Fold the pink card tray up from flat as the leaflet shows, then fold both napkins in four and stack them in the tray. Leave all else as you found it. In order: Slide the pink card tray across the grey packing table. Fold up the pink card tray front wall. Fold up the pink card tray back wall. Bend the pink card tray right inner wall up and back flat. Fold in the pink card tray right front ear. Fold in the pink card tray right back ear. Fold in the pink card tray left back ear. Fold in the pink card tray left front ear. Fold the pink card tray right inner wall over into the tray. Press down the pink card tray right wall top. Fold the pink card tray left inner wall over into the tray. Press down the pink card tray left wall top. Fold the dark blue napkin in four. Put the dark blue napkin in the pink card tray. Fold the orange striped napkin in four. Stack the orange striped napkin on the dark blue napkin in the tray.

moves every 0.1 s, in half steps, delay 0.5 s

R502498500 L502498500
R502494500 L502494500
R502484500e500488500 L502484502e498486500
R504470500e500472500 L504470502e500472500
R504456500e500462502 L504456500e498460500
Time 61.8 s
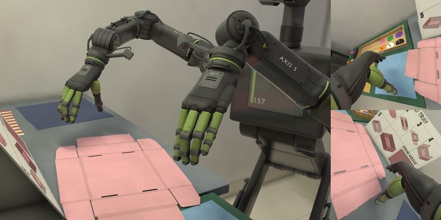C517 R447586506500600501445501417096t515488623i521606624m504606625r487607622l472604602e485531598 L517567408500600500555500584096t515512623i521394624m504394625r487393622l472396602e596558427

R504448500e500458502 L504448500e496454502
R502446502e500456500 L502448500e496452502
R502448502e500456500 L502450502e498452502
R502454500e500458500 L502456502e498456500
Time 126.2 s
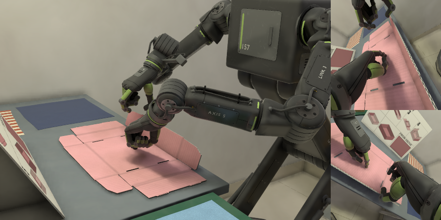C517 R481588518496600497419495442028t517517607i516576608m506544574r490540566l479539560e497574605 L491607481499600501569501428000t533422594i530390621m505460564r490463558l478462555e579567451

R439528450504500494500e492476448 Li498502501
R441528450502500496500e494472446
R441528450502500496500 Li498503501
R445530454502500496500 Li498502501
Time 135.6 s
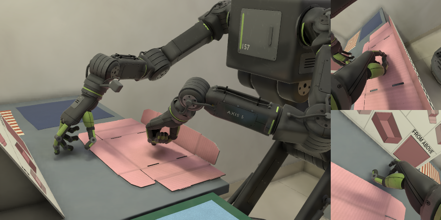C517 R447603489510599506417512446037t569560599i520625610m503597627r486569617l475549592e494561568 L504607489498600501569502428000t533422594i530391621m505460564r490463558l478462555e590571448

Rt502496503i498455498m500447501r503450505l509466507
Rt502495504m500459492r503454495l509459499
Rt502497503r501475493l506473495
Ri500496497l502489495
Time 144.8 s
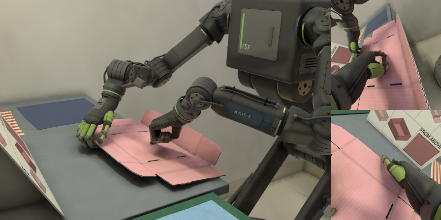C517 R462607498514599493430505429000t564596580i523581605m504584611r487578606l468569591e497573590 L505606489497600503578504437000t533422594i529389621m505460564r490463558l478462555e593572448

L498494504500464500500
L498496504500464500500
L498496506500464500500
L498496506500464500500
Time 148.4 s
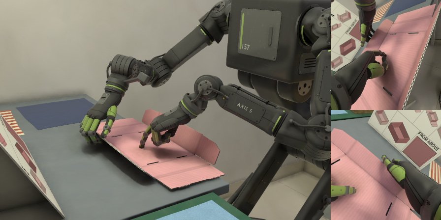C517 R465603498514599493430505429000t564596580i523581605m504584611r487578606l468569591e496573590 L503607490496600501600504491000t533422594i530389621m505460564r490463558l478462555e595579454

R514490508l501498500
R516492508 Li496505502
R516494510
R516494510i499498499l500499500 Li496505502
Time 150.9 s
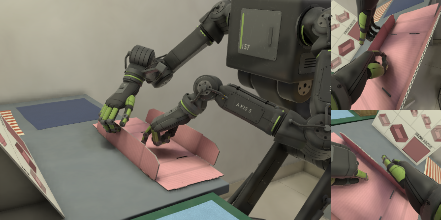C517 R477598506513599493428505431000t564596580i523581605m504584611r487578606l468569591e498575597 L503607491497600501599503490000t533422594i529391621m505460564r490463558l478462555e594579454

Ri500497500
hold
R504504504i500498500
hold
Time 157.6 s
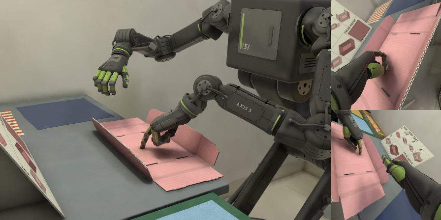C517 R464583542494598480474479406000t564596580i523580605m504584611r487578606l468569591e502559641 L503607491497600501600503491000t533422594i529390621m505460564r490463558l478462555e594579454

Rt506448532i495515518m500473486r501482494l501493497
Rt479421541i493518515m501465473r502468479l505478487
Rt445416528i495513506m502474472r503470467l509473479
Rt450442511i497508500r502482472l512483476 Li499503501
Rt467470498i499505499l507493482
Rt488489497m500498495r500499494
Rt494496499m500498496r500499495l501499496
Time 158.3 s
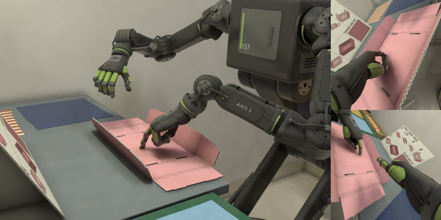C517 R464583542494598480474479406000t574574596i521589618m504571606r487571604l469566590e502559641 L503607491497600501600503491000t533422594i529390621m505460564r490463558l478462555e594579454

hold
hold
hold
hold
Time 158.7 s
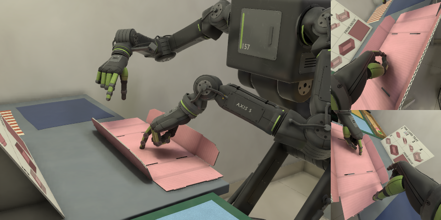C517 R464583542494598480474479406069t521492624i515605624m506546578r490541571l478540564e502559641 L503607491497600501600503491000t533422594i529390621m505460564r490463558l478462555e594579454

hold
hold
hold
hold
hold
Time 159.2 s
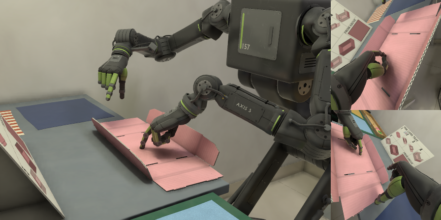C517 R464583542494598480474479406072t515488623i515606623m506544575r490540566l479539560e502559641 L503607491497600501600503491000t533422594i529390622m505460564r490463558l478462555e594579454

hold
hold
hold
hold
hold
hold
hold
hold
hold
hold
hold
hold
hold
hold
hold
hold
hold
hold
Li499503501
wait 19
Li499504502
hold
hold
hold
Li499503501
hold
hold
hold
hold
hold
hold
hold
Li499503501
hold
hold
hold
hold
hold
Li499503501
hold
hold
hold
hold
hold
hold
hold
hold
hold
hold
hold
hold
hold
R504502502498496500500t500505501i500490502 L504504498
R508506508496490500500t500512501i500482498 L504498498
R510512516494484500500t500513501i500484496 L504488498i499504501
R513514520492482500500t500511498i500487487 L502480500
R515516522492480500500t500510492i501488485 L500478512500502498500i500501500
R515514522492480500500t500513484i500494490 L497482526500504498500i501498500
R515516520490478500500t500510485i500497495 L491488544500506500500i501497499
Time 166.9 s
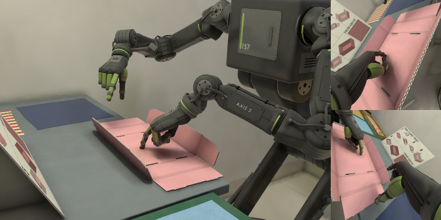C517 R465584543495598479476478405065t516491624i515599625m506544575r490540566l479539560e503559641 L503607491498600501600502491000t533422594i529390621m505460564r490463558l478462555e594579454

R515516520490478498500t500507496i500498499 L490494558500510500500
R517516522492480498500t500510501i502488496m500500497r500501498l500500498 L490498564500510500500
R517516522492480500500t499500499i500498499m500500499r500501500l500500499e512504510 L488498564498510500500
R517516520492478500500t500508495i501493498m500500498r500500499l500500499 L490496564500510500500
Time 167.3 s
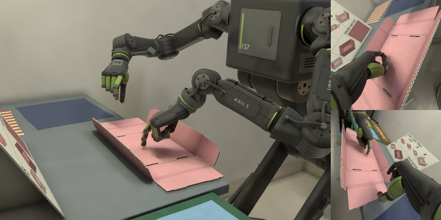C517 R467588547498596473489473404038t516508619i516578610m506544575r490540566l479539560e506558646 L503604492500600500600500490000t533422594i528393622m505460564r490463558l478462555e592578454

R515516520492478500500t500497496i499506502m500500502r500500501l500500501 L490496566500510502500
R515518520492478500500 L488498566500510502500e465498531
R515518522492478500500 L490498562500510500500
R515516520492480500500 L491500546500508500500
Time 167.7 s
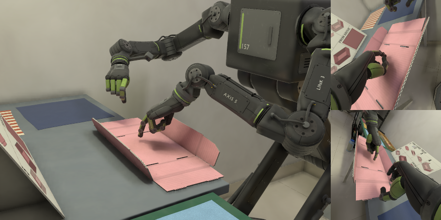C517 R470591551504594467504466406022t516520611i517571606m506544573r490540565l479539559e509560648 L500603505500600500599500484000t533422594i529391621m505460564r490463558l478462555e585579459

R517516520492480498500l501500500 L495502532
R517516520492478498500 L500506516502502502500
R515518518492480500500 L502510504
R510518512494486500500 L502512500
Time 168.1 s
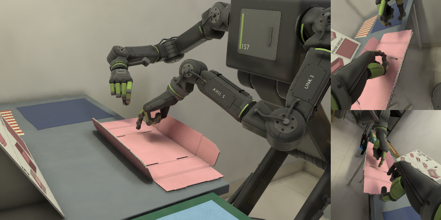C517 R473596556510592462519460410026t516518607i516575608m506544574r490540566l478539559e511562649 L497603519500600500597500476000t533422594i529390621m505460564r490463558l478462555e577580467

R506520506 L502512500
R504520502 L502512500
R504520500 L502512498
R502518500 L504510498
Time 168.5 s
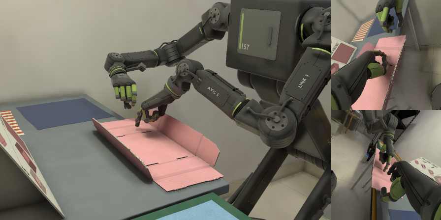C517 R476599560517589458533454417027t516517607i516576608m506544575r490540566l479539559e513565647 L496604525500600500596500473000t533422594i529390621m505460564r490463558l478462555e574580471

R502520498 L504510498498500498500i500501501
R500520498
R500520500 Li500501501
R500516500
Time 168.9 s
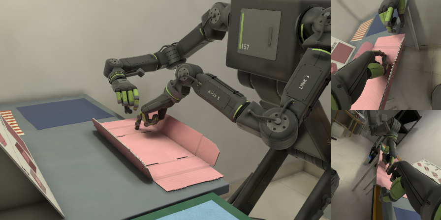C517 R477604561519588457536453420027t516517607i516576608m506544575r490540566l479539559e514568646 L496607526499600500596501473000t533422594i529390621m505460564r490463558l478462555e575581471

R502510500
R502504498
Li500501501
hold
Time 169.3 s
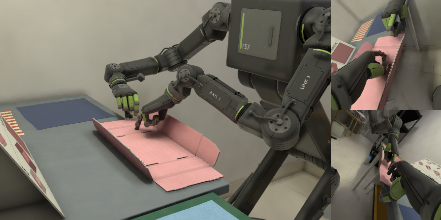C517 R477609561519588457536453420027t516517607i516576608m506544575r490540566l479539559e514570644 L496607526498600501596502473000t533422594i529390621m505460564r490463558l478462555e575582471

Li500501500
Li500499500
R500498500 Li500500499
Li500501500
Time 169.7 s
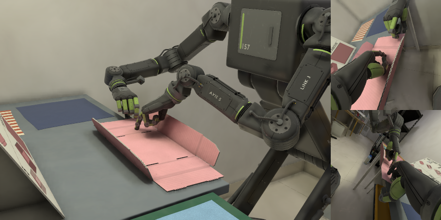C517 R478611561519588457536453420027t516517607i516576608m506544575r490540566l479539559e515571644 L496607526498600501596502473000t533422594i529390621m505460564r490463558l478462555e576582471

R500496500 Li499503500
R500496500
Li499504501
hold
Li500502501
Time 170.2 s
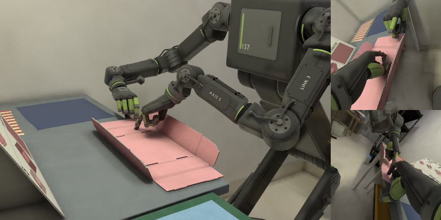C517 R477611561519588457536453420027t516517607i516576608m506544575r490540566l479539559e515571643 L496608526498600501596502473000t533422594i529388621m505460564r490463558l478462555e576582471

R504498496 L504508498
R506498490 L504510498i500503502
R509500482 L502512498i500504502
R513500476
R513496476 Li500505502
R509492480 L504512498498500494500
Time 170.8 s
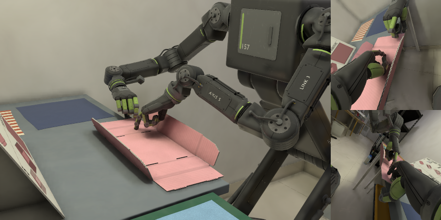C517 R477611561519588457536453420027t516517607i516576608m506544575r490540566l479539559e515571644 L496608526498600501596502473000t533422594i529388620m505460564r490463558l478462555e576582471

R506490486
R504486492e494492504 Li500505503
R502482496 Li500506503
R502480498
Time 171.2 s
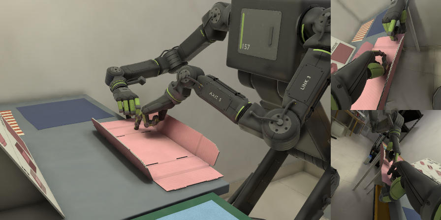C517 R479611558519588457536453420027t516517607i516576608m506544575r490540566l479539559e515572642 L496608526497600501596503473000t533422594i529389621m505460564r490463558l478462555e576582471

R502480496 Li500503501
R502480496
R502480494 L504512496
R504482494t501501499 Li501504501
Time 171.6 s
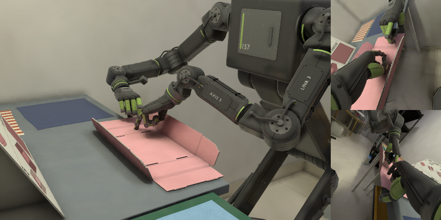C517 R481609555519588457536453420028t516517607i516576608m506544575r490540566l479539559e514572642 L496608526497600501596503473000t533422594i529389621m505460564r490463558l478462555e576582471

R504482494
R506482492
R506482490t500501499 Li500506502
R508482490
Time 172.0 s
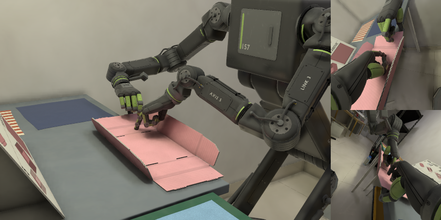C517 R481605554519588457536453420028t516517607i516576608m506544575r490540566l479539559e514570643 L496608526497600501596504473000t533422594i528389622m505460564r490463558l478462555e576582471

R508484490
R508486490
R506486490
R506488492 Li499506502
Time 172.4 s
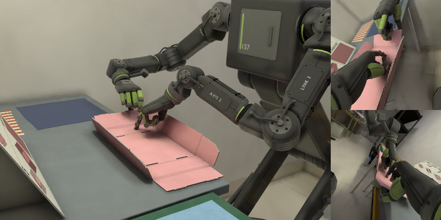C517 R481602553519588457536453420028t517517607i516576608m506544575r490540566l479539559e513569643 L496608526497600501596503473000t533422594i529389621m505460564r490463558l478462555e576582471

R504492494t499501500
hold
hold
R496502498
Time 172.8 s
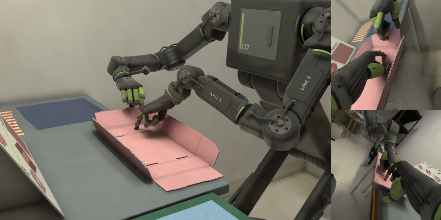C517 R483599551519588457536453420027t517517606i516576608m506544575r490540566l479539559e512569643 L495608526497600501596503473000t533422594i529390621m505460564r490463558l478462555e576582471

R490506498t500501499 Li499507502
R482512499500504500500
R474516501502506500500t499501499
R472512495502506500500
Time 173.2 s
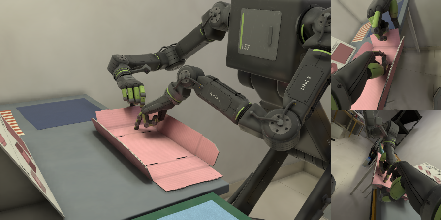C517 R483598550519588457536453420027t516517607i516576608m506544575r490540566l479539559e512569643 L496608526497600501596503473000t533422594i529390621m505460564r490463558l478462555e576582471

R470506489500508500500
R467502483500510502500 Li499508503
R467498481500510502500
R467498481500510500500t499500500
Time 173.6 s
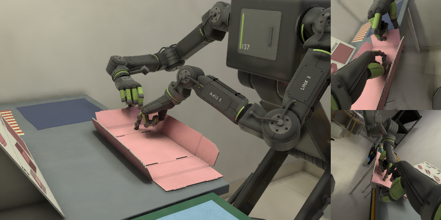C517 R481599550519588456535453419027t517518606i516576608m506544575r490540566l479539559e512570642 L496608526497600501596503473000t533422594i529389621m505460564r490463558l478462555e576582471

R467496481500510500500t500499500
R475490481500508500500
R487484480500506500500
R493482480502506500500
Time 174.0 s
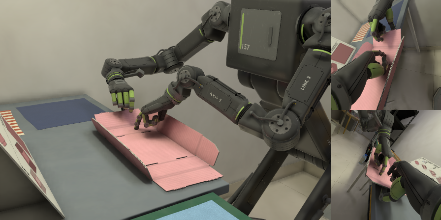C517 R474602548516588456530453417027t516518606i516576608m506544575r490540566l479539559e510571638 L496608526497600501596503473000t533422594i529390621m505460564r490463558l478462555e576582471

R497482482
R504482484500502502500 L506512498i500508503
R508484484
R510486484
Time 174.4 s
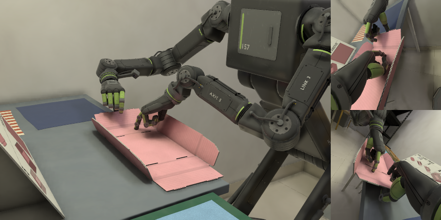C517 R467601544513588454524452415028t516517606i516576608m506544575r490540566l479539559e507572634 L495608526497600501596503473000t533422594i529390621m505460564r490463558l478462555e576582471

R512486484
R511488482 Li501509503
R511492482t499501499
R511494482
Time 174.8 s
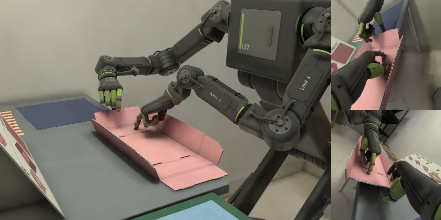C517 R466598540512588455522453414028t516517607i516576608m506544575r490540566l479539559e506572632 L495608526497600501596504473000t533422594i528390621m505460564r490463558l478462555e576582471

R513496480e496498496
R513498480 Li501509503
R511500482t500501500
R511502480
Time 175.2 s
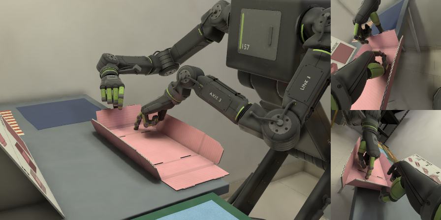C517 R468595537511588454522453415028t516517607i516576608m506544575r490540566l479539559e505572632 L495608526497600501596504473000t533422594i528390621m505460564r490463558l478462555e576582471

R511504482
R510504486 Li501509503
R508502490
R506502492 Li502509503
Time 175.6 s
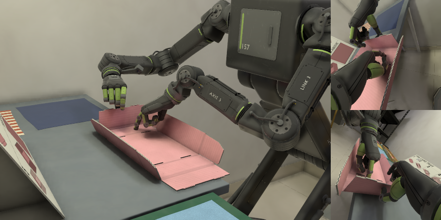C517 R470595533511588454522453415027t516518606i516576608m506544575r490540566l479539559e505572630 L495608526497600501596504473000t533422594i528390621m505460564r490463558l478462555e576582471

R504500496
hold
Rt500499500 Li501509502
hold
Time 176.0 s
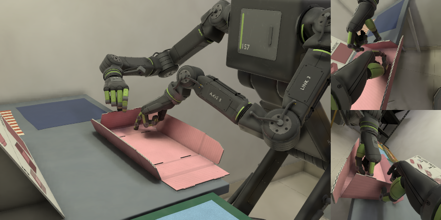C517 R472595530511588454522453415027t516518606i516576608m506544575r490540566l479539559e505573629 L495608526497600501596504473000t533422594i528390621m505460564r490463558l478462555e576582471

Rt501499500
hold
Li501510503
R500496504500496500500
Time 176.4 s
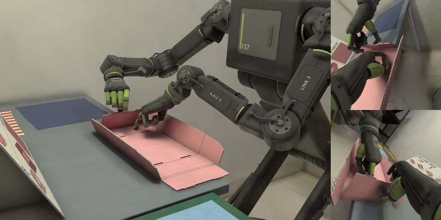C517 R472596529511588454522453414027t516518606i516576608m506544575r490540566l479539559e505573628 L495608525497600501596504473000t533422594i529390622m505460564r490463558l478462555e576582471

R496494510500494500500
R490494514500492500500
R487494520500492500500
R485498522 Li500511504
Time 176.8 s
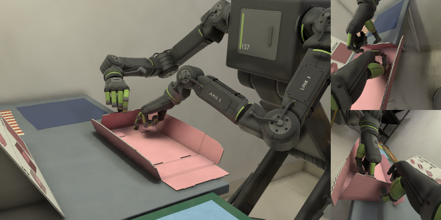C517 R472596529511588454522453415027t516518606i516576608m506544575r490540566l479539559e505573628 L495608525497600501596504473000t533422594i529390621m505460564r490463558l478462555e576582471

R485502522500498500500
R487508522 Li500510504
R489512522
R489516520
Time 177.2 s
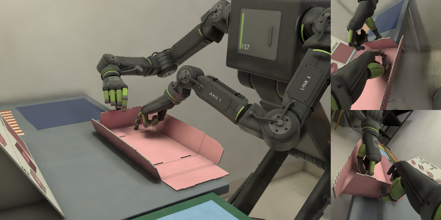C517 R471595532514588455526453416028t517517606i516576608m506544575r490540566l479539559e504572628 L495608525497600501596504473000t533422594i529390621m505460564r490463558l478462555e576582471

R489516518t499500500 Li501509503
R492514514 L508508500i501508502
R496510510 L508502500
R498504504 L506492500
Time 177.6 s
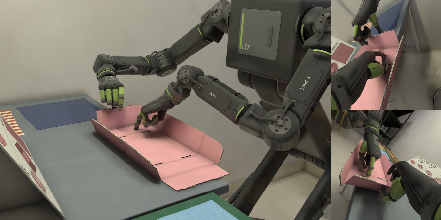C517 R467596537515588455528453416028t517517606i516576608m506544575r490540566l479539559e503571629 L495608526497600501596504473000t533422594i529390622m505460564r490463558l478462555e576582471

L506484496i500508502
L508482488498500496500
L511482478500498498500i499497499
L519488459500496500500i499493498
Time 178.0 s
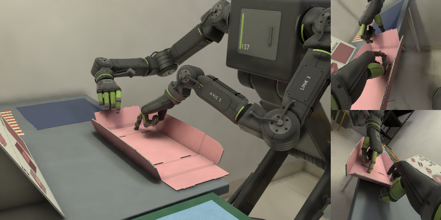C517 R465600541515588455527453416028t516517606i516576608m506544575r490540566l479539559e504572629 L495607526497600501596503473000t533422594i529391622m505460564r490463558l478462555e576582471

L524492445500494500500i500493498
L526496439500494500500i500496499
L526498439500494500500i500498499
L526496439500494500500
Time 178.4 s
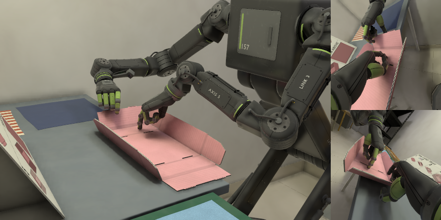C517 R464600541515588455527453416028t516517606i516576608m506544575r490540566l479539559e504572629 L497605524500600500596500473000t533422594i529399624m505460564r490463558l478462555e575581470

L526496439500494500500
L524496439500492500500
L524498441500492498500
L519502457
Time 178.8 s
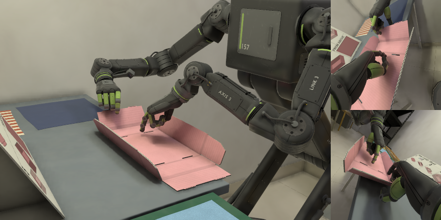C517 R464600541515588455528453416028t516517606i516576608m506544575r490540566l479539559e504572629 L501604512500600500597501477000t533422594i529391622m505460564r490463558l478462555e581580463

L511504476500498500500
L506508490
L504512496
L502512500
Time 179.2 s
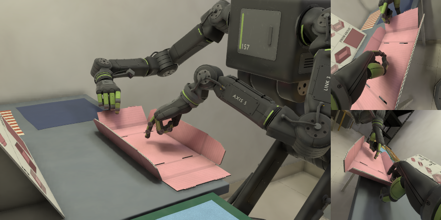C517 R464600541515588455528453416028t516517606i516576608m506544575r490540566l479539559e504572629 L507603499500600500599501483000t533422594i529390621m505460564r490463558l478462555e590579456

L502512500
L502512500
L502510500
L504510500
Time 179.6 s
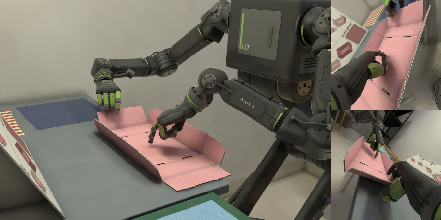C517 R464600541515588455528453416028t516517606i516576608m506544575r490540566l479539559e504572629 L508605494500600500599500484000t533422594i529390621m505460564r490463558l478462555e595578453

L502512500i500501501
L502512500
hold
hold
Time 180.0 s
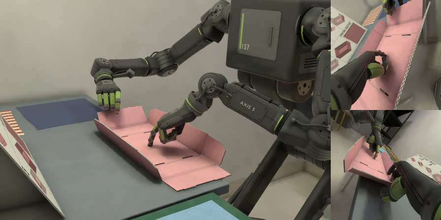C517 R464600541515588455528453416028t516517606i516576608m506544575r490540566l479539559e504572629 L508607494499600500599501484000t533422594i529390621m505460564r490463558l478462555e596579453

hold
R504496498
R508492496500502500500
R512486496500504500500 Li500503501
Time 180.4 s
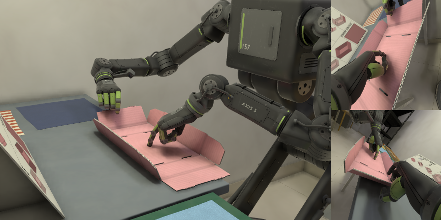C517 R465600541515588455528453416028t516517606i516576608m506544575r490540566l479539559e504572629 L508608494498600501599502484000t533422594i529389621m505460564r490463558l478462555e597580454

R516484496
R516484492500502500500
R514486486
R512488484 Li500504502
R511488482
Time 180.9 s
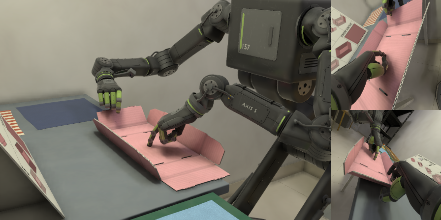C517 R466599540514588455527453416028t516517606i516576608m506544575r490540566l479539559e504572630 L508608494497600501599503484000t533422594i529389621m505460564r490463558l478462555e597580454

R513490480t501501500
R513492480
R513496480
R513496480
